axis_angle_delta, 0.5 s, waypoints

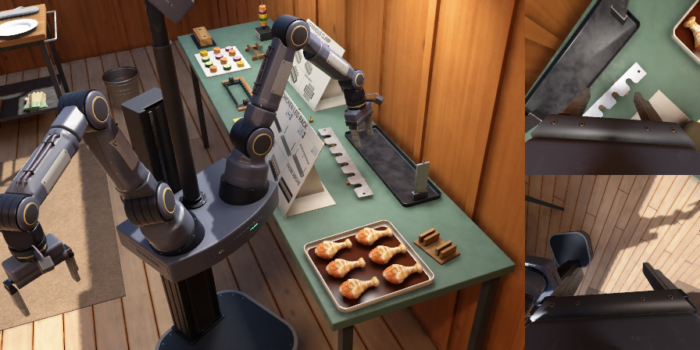R 201 -559 398, 0 0 -100, 0 -100 0, 110. L 210 601 180, 24 2 -97, 10 -100 0, 80. Base. Camera 1113 -782 1247, -58 56 -59, 73 68 -8

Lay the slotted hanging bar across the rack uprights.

right position: 0.0 0.0 0.0
left position: -9.9 3.8 -8.5; rotation: 0.06 0.33 -0.94 33.4
base: 0.0 0.0 0.0
